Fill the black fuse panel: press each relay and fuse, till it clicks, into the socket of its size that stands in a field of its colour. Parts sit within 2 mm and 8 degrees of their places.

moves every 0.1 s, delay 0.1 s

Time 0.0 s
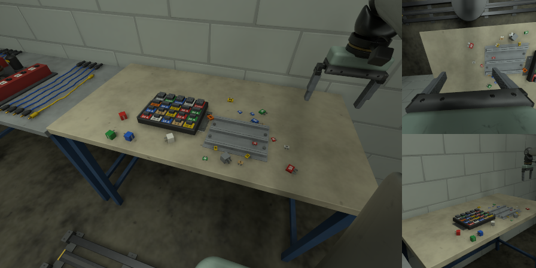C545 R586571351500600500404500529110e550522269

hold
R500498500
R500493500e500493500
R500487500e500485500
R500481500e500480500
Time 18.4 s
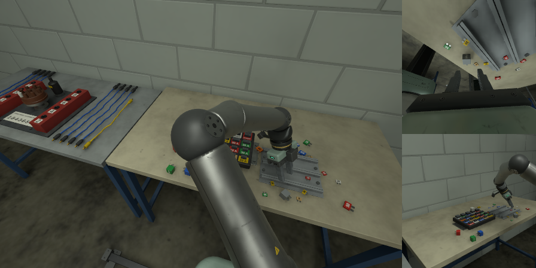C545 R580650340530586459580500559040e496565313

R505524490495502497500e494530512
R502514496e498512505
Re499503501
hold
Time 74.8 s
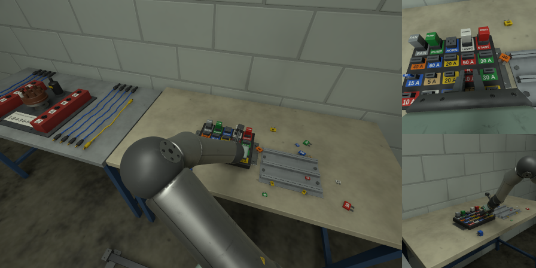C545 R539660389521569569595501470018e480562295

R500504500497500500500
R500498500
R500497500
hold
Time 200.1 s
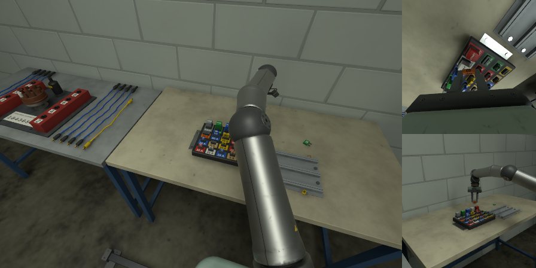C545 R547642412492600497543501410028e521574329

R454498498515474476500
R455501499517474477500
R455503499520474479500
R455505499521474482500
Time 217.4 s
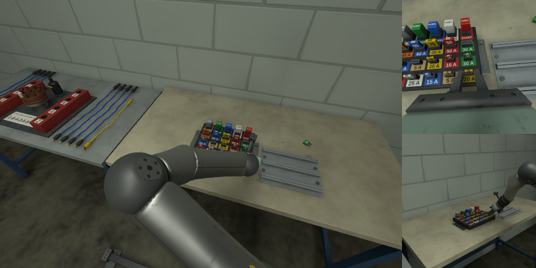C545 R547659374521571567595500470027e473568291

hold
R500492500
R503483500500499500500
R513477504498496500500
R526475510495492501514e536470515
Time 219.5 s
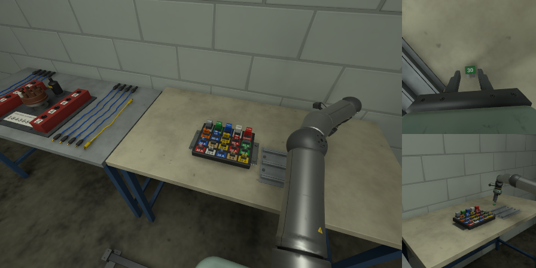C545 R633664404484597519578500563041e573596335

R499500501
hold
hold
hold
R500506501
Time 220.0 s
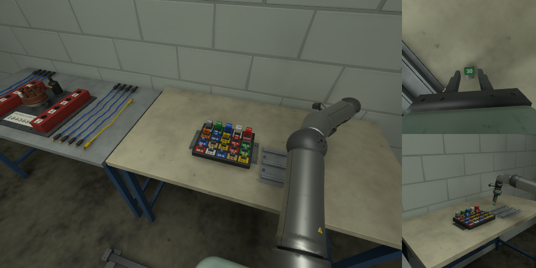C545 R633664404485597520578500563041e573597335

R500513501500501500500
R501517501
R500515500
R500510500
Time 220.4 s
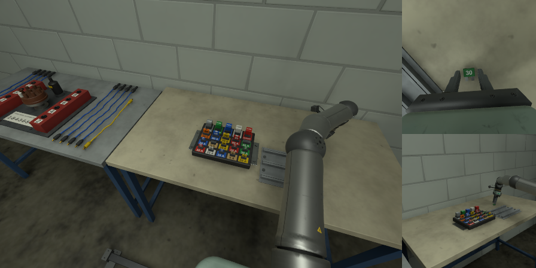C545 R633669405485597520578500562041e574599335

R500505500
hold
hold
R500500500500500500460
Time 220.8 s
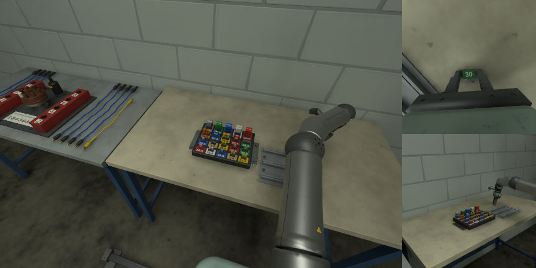C545 R633672405485597520578500562041e574600335

hold
hold
hold
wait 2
R498494500500504500500
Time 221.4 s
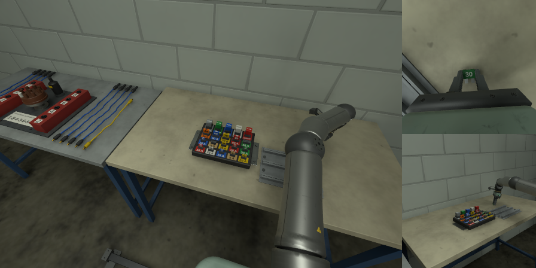C545 R633672405485597520578500562028e574600335

R494489499500510500500
R487488499500519500500
R481492499500528500500
R475495498500537500500
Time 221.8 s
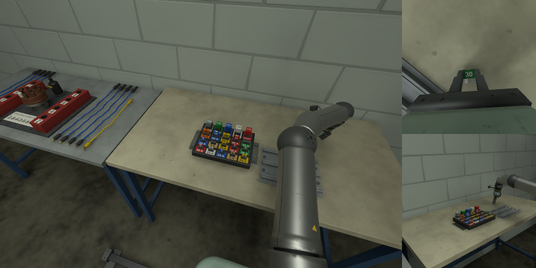C545 R629668404489597523590500543028e567596337

R471496498500544500500e443490505
R469497499499547500500e443498503
R469499499499547500500
R470500500500547500500
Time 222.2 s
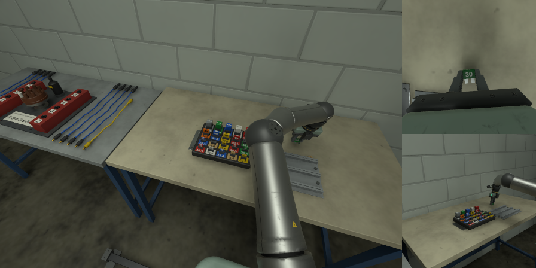C545 R615666404508597524595500470028e538591339

R470500501500547500500
R471501501500547500500
R471502502500547501500e470522498
R472503502500546501500
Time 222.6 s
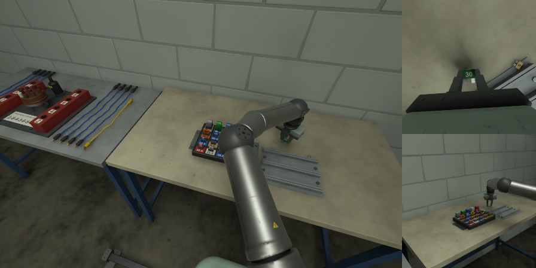C545 R602666404521597514552501414028e521598338

R474505502500544500500
R479506502500538500500
R484508502500530500500
R491510501500519500500
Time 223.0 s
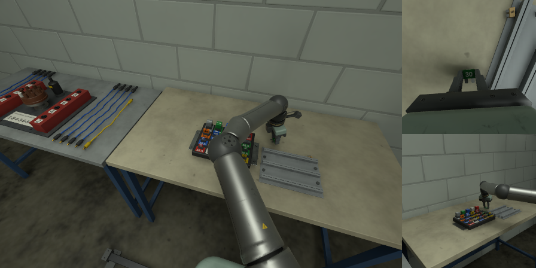C545 R592669405526597500497500400028e517605338

R495510501500510501500
R498507500
hold
hold
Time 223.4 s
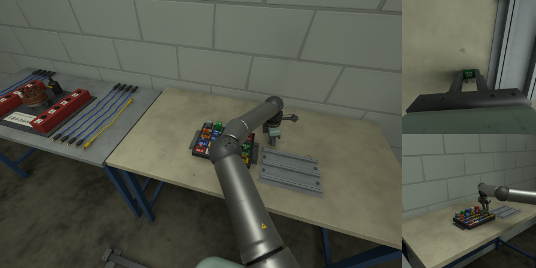C545 R591672405525597497488500401028e518607338

hold
R500501500500500500513
hold
hold
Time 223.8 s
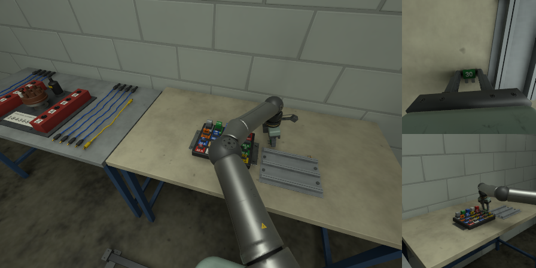C545 R591672405525597497488500401041e518607338

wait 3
R499499500501500506500
R499498500501500512500
R500497500502500515500
R499498500502500518500
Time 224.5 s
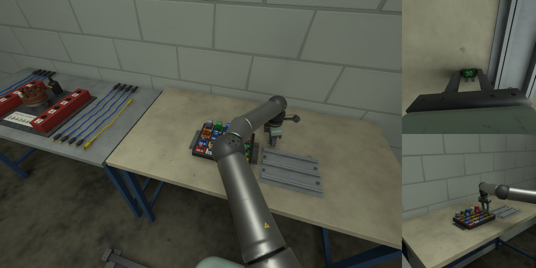C545 R590671405513599498488500401041e524603339

R500498500502500521500
R500499501503500523500
R499499500503500524500
R499498500502500524500
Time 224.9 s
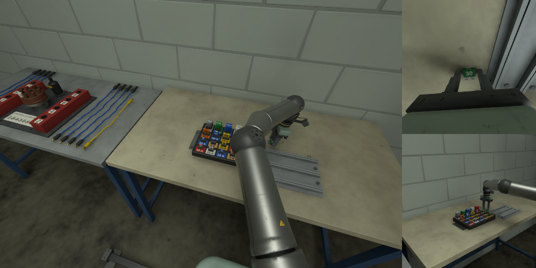C545 R590671405486599502488500401041e536599340

R500499500502500523500
R500500500503500523500
R500500500503500522500
R501501500502500520500
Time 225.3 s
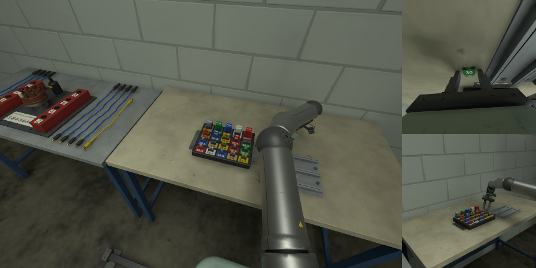C545 R590670406448585506488500401041e560601339

R500502500502500517500
R500502500502500513500
R500501500501500507500
R500501500500500503460
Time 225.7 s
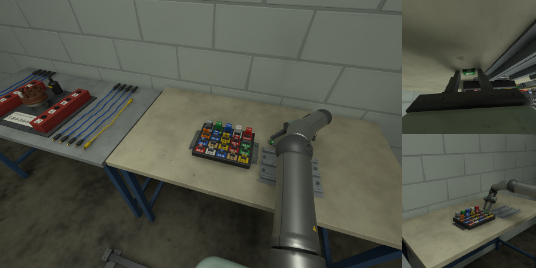C545 R590671405431572508489500401041e570606337

hold
hold
hold
hold
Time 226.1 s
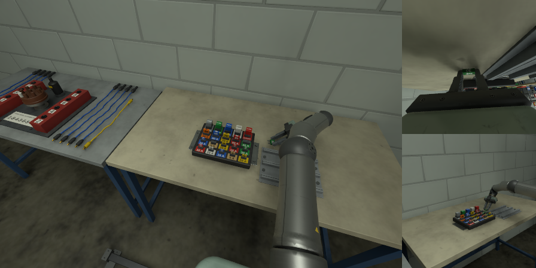C545 R590671406429570508489500401028e571607337

hold
R500493500500500499500
R499484500500499498500
R495471499500496495500
R491465498500492491500
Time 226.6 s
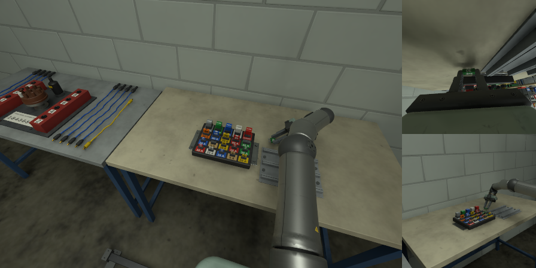C545 R589664405432573506491500400028e568602337

R484467496500484482500e461476504
R478474494501478474500
R475482494503475471500
R476487493506474471500
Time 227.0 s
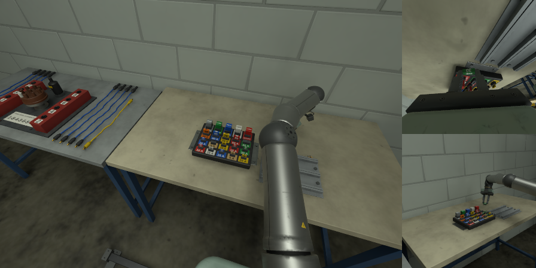C545 R581652403461592492521501402028e546591339

R476492493509474472500
R476495493512474472500
R477497493515474473500
R477498493518474475500e419495464
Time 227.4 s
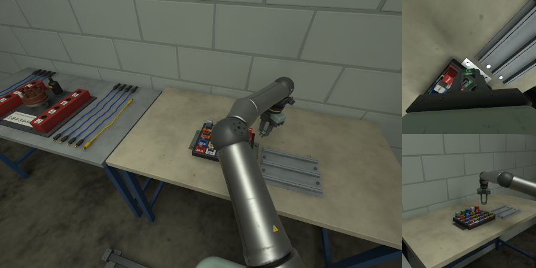C545 R571649401498600500553501415028e519585334

R478499494520474477500e428496459
R478500495522474479500e439494456
R479502496523475482500e452490457
R481504495523477485500e467488463
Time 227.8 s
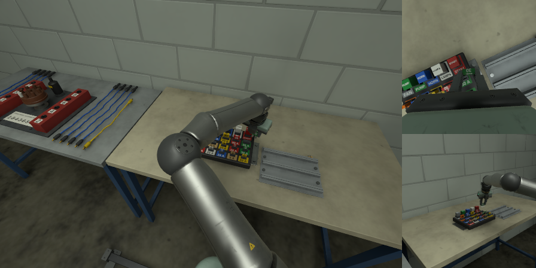C545 R561649399523591536582501443028e487582317

R485506496520481489500e478493474
R489507496515485492500e484505486
R492509499510490495500e489512494
R495510500506495498500e493514499
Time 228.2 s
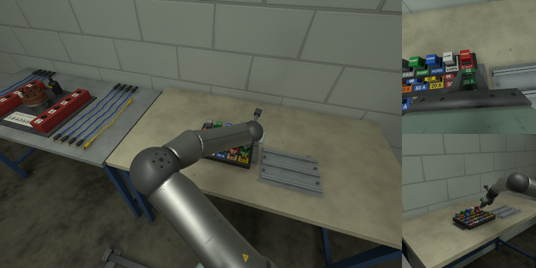C545 R555652396523573564594499467028e476580305

hold
R500502501
R500500500500499500500
R500500500
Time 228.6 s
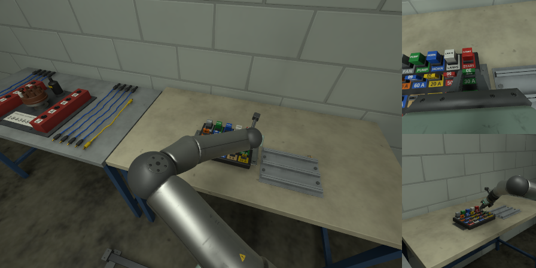C545 R554654397522571567595500470028e474584305

hold
hold
R500501501
R500503501
R500504501
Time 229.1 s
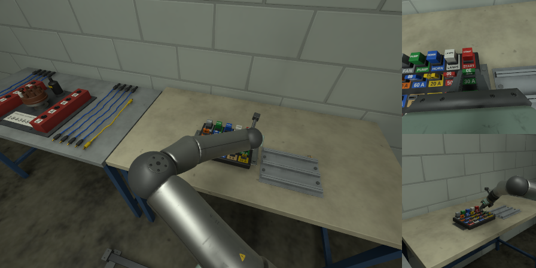C545 R555654397521571567595500470028e474584305

R500505501
R500505500
R500505500
hold
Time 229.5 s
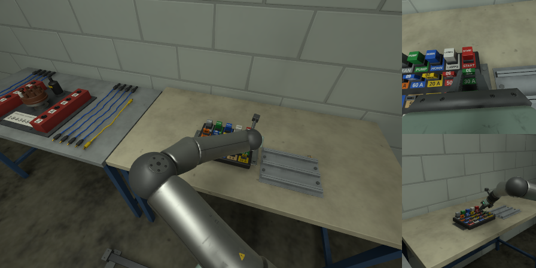C545 R555655397521570568595500470028e474585305

hold
R500510500
R500516500
R500517500
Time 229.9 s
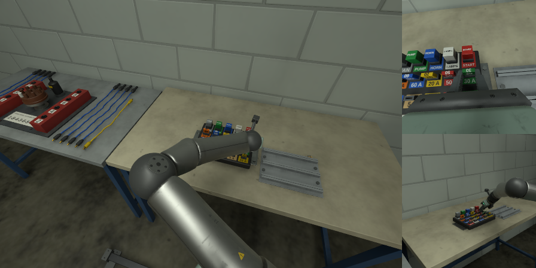C545 R555657397521570568595500470028e474586306

R500519501498500501500
R500516500
R500515500
R500508500496500501500
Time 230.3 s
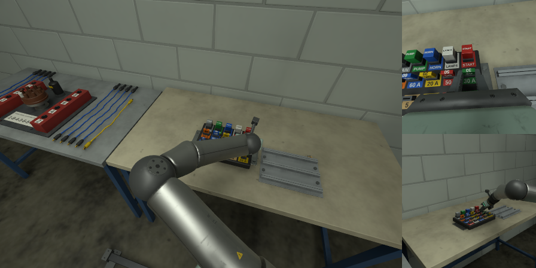C545 R555658398522569570595500470028e473589306

R500501500
R500499500
Re501499501
hold
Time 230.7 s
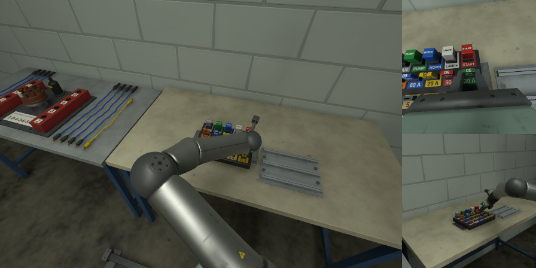C545 R555658397521571567595500470028e474586306

hold
R500499500500500500510
R500500500500500500509
hold
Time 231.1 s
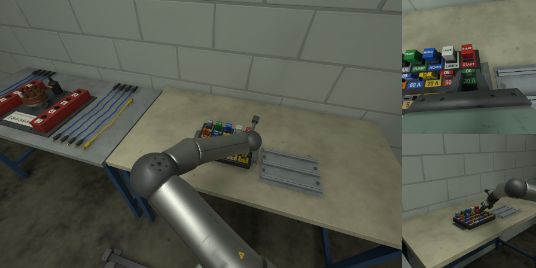C545 R555658397521571567595500470038e474587306

hold
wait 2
R500492500
R503483499499500500500
R513476497496499501500
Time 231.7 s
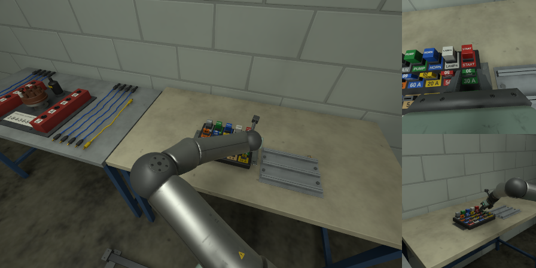C545 R555656397521571567595500470037e474585306

R526474495492497502497e525472511
R544481492487495504500e539476524
R557490489483494505500e553482535
R564498488482494504500e559491538
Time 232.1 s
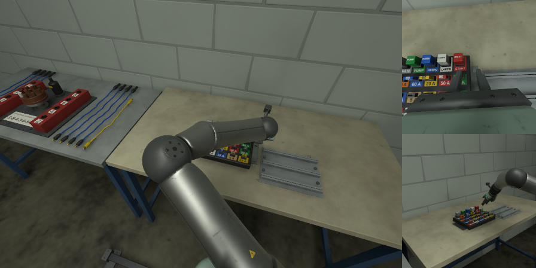C545 R566647395516579559597500474034e485575311

R563503488482493503500e561501537
R562507488481493503500e562510535
R563510488481493503500e564516532
R562514488481494502500e565522528
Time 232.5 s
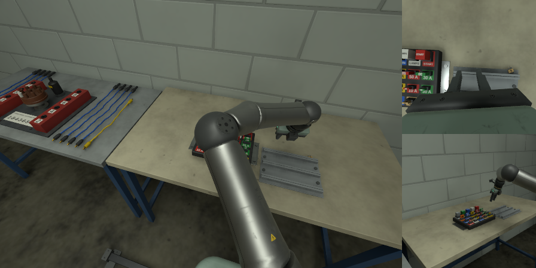C545 R594647389506593535599499484034e512574327

R560518489482494502500e563526522
R553521490485494501500e558528517
R544524492488495501500e548528511
R528525495492497500500
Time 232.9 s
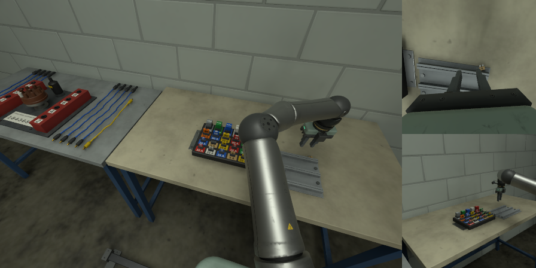C545 R620655384501600509600500494034e539585337

R515522498496499500500
R505513499
hold
R500500500500500499500
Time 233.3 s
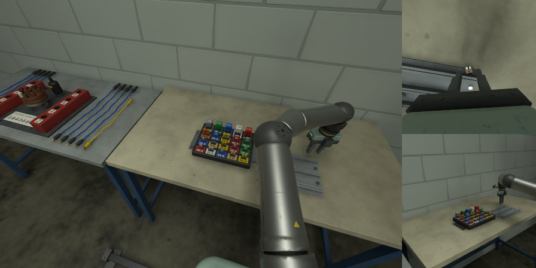C545 R628664382500600500600500497034e549593339

hold
R500500501501499500494
R499503501507496500500
R499507502513492500500
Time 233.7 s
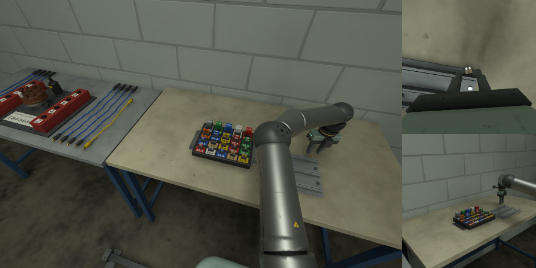C545 R628664383500600502600500498028e548592339

R498509503515491501500
R498509504514491501500
R499509502509494501500
R500509500
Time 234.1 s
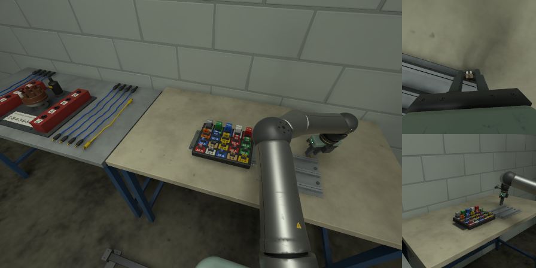C545 R627668384498597523599500511028e548587338

R500508500
R500505500
hold
hold
